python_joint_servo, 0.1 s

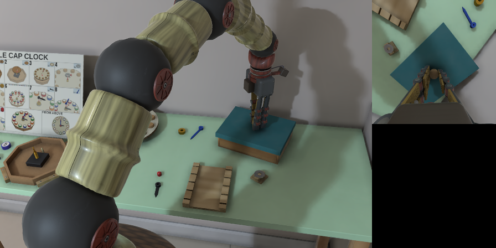R joints 10 52 22 53 0 53 -141, 781 -137 88, 0 0 -100, 76 65 0, 24. Torso joints 277. Base. Camera -217 -280 843, 74 29 -61, 33 -94 -5
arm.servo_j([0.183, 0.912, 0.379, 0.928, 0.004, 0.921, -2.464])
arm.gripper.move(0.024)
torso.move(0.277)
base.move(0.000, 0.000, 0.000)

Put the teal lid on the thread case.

arm.servo_j([0.183, 0.914, 0.378, 0.927, 0.004, 0.922, -2.464])
arm.gripper.move(0.040)
